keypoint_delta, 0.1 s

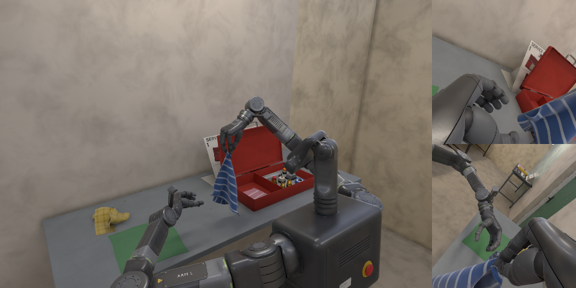R 52 436 1119, -17 98 -14, -79 -22 -57, 0, tips 9 40 124, 18 43 123, 4 53 128, -13 47 122, -28 49 109. L -84 607 1031, 80 26 54, 56 0 -83, 44, tips 15 -17 124, 21 -77 125, 4 -77 125, -13 -77 121, -28 -79 109. Base. Camera 782, 0 34 94, 100 1 0

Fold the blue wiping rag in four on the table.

R500500500500500500500500500t508522491i501493497m501489495r500500500l500500500 L500500500502500496497500504t500500500i500500500m500499499r500500500l500500500 B500500500
